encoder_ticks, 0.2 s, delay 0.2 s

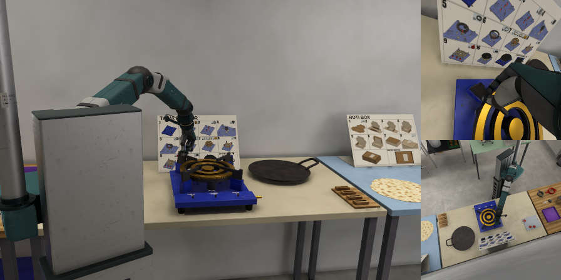R joints 59 60 60 41 7, 430 -578 954, -9 30 -95, 41 -86 -31, 0, tips 16 34 124, 16 54 125, 7 45 63. Torso joints 708. Base. Camera -970 248 1464, 79 -55 -26, -56 -83 3
2718,2729,2729,2515,2127,0,16,34,124,16,54,125,7,45,63,708,0,0,2048

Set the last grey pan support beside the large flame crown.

2715,2731,2736,2505,2126,0,15,44,121,18,43,121,7,45,63,708,0,0,2048
